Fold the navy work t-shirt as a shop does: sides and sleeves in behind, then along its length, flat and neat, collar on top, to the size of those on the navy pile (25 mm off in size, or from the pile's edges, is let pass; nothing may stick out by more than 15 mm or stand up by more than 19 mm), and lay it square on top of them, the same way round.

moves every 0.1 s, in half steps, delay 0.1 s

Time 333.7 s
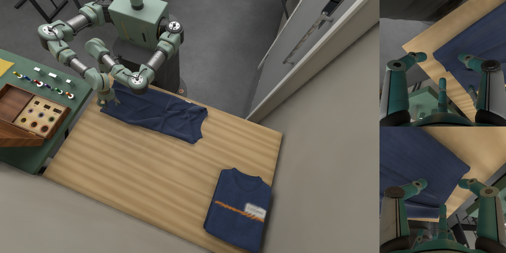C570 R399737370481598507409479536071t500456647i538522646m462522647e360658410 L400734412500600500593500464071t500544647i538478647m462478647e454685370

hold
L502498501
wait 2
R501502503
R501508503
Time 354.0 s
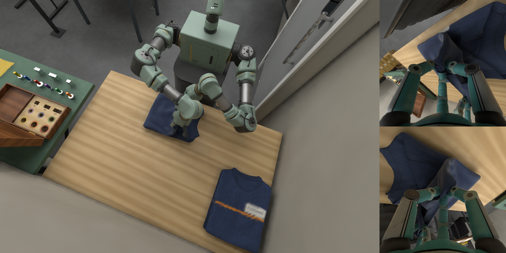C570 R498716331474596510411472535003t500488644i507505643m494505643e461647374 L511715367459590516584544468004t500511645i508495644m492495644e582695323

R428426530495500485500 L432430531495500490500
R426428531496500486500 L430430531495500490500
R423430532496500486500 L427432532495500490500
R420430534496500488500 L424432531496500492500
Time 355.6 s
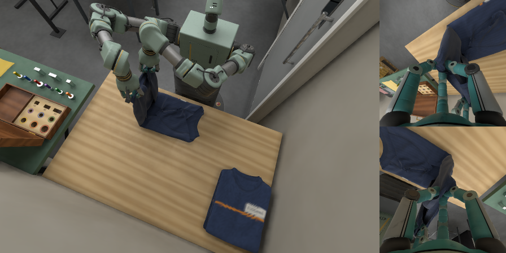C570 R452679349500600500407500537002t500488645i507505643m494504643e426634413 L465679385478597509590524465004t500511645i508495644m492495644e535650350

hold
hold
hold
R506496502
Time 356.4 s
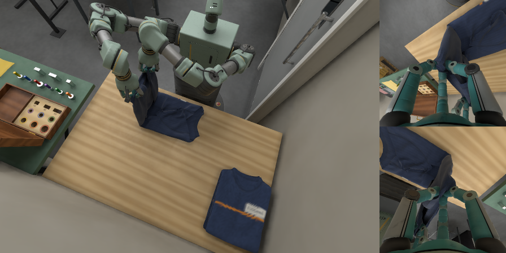C570 R452679349500600500407500537002t500488645i507505643m494504643e426633413 L466679385478597509590524464004t500511645i508495644m492495644e535650350

R504498501
hold
hold
hold
hold
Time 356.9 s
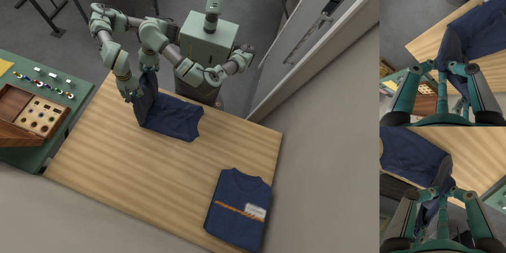C570 R452679349500600500407500537002t500488645i507505643m494504643e426633413 L466679385478597509590524465004t500511645i508495644m492495644e535650350

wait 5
R508502501 L509502499
R514508496501500503500 L514508496
R526520492502500505500 L526520492501500503500
R538532488502500507500 L536532487
R551544482503500510500 L550544484502500505500
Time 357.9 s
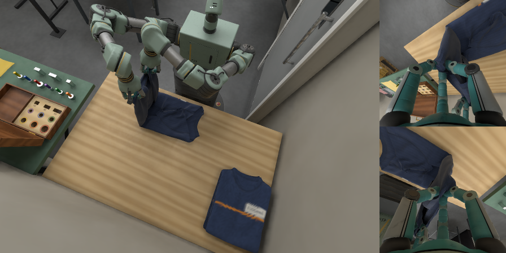C570 R456683348498600501407497537002t500488645i507505643m494504643e427634410 L470683383477597509590525465004t500511645i508495644m492495644e538653347

R560552481503500510500 L558552480502500505500
R565558478504500512500 L562558479502500505500
R567560479504500512500 L564558480502500505500e550572448
R567560477504500512500 L562560479502500505500e553574451
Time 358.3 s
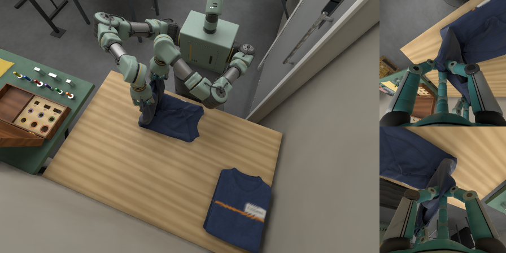C570 R465692344492600503407491536002t500488645i507505643m494504643e432637401 L478692380474596510589528465004t500511645i508495644m492495644e545664337

R567560477504500512500 L565558478502500505500e556576454
R567560477504500512500 L565560478502500505500e561572458
R567560477504500512500 L565558478502500505500
R567562477505500510500 L565560478502500505500
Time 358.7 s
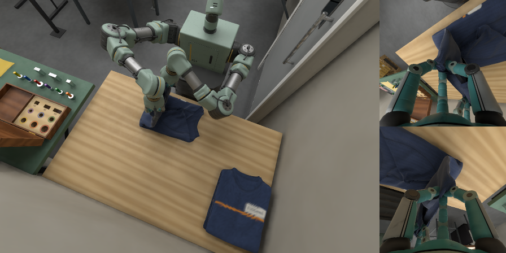C570 R477704339484598507408482536002t500488645i507505643m494505643e440640390 L490703376470595512588532466004t500511645i508495644m492495644e555676330

R567562477503500510500 L565560476502500505500
R570560476503500510500 L565560476502500507500
R569560478503500510500 L567560477502500507500
R570560476503500510500 L567558479502500507500
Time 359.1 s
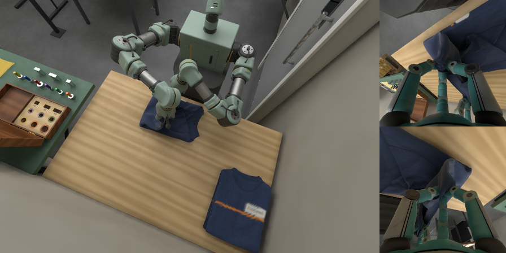C570 R488714335478597509410476536002t500488645i507505643m494505643e450645380 L500714371466593513587536466004t500511645i508495644m492495644e567687325

R570560476501500509500e570548444 L567558479502500505500
R570562476501500509500 L567560477502502505500
R569562478502498507500 L565560476504500506500
R570562476503500510500 L565560476504500508500
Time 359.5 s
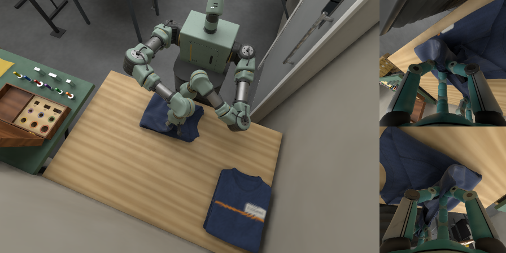C570 R499725331473596511411471535002t500488645i507505643m494505643e462653371 L511724367463592515585540467004t500511645i508495644m492495644e583698323

R570560476503500510500 L565560476502500507500
R570560476503500510500 L567560477502500507500
R570558476502500507500 L567558477502500507500
R565556478502498507500 L562554479502500505500
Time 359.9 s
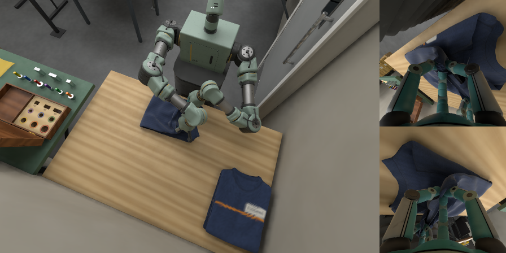C570 R511736326468594513413466535002t500488645i507505643m494505643e477661365 L522734363458590516583545467004t500511645i508495644m492495644e602709326

R555548481502500507500 L553546482502500505500
R541536487 L538534488
R526522492 L526522492
R513510498
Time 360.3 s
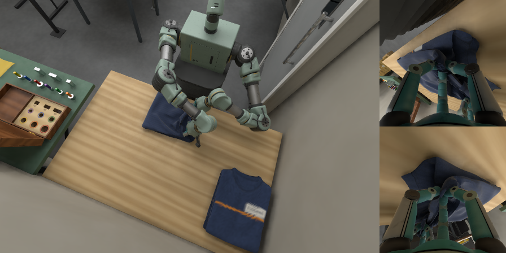C570 R518742323466593514414463534002t500488645i507505643m494505643e489667362 L529740360457589517583546468004t500511645i508495644m492495644e615714330

L504504499
hold
hold
L499498502499500502500
hold
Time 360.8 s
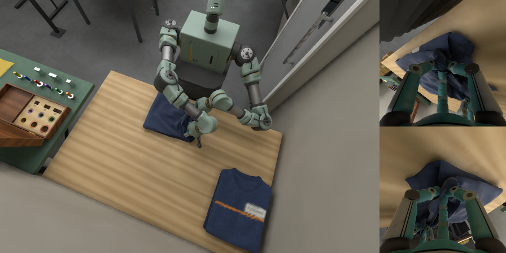C570 R519742323466593514414463534002t500488645i507505643m494505643e490668362 L529741360457589517583546468004t500511645i508495644m492495644e616715331

hold
hold
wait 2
R495498502 L497498503
L494498504
